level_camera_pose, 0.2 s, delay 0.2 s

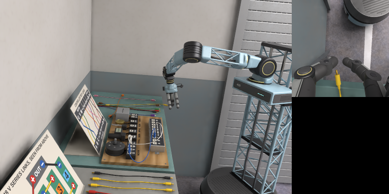R 280 776 2159, 20 98 1, 4 0 -100, 9, tips 0 -17 176, 30 124 157, 0 15 178, -30 124 157. Base. Camera 1612, 3 32 95, 100 -8 0
R570694790520598501504500400009t500500500i500500500m500500500r500500500 B500500500

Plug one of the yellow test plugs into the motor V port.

R559692789542591507515501401024t500493500m500508500
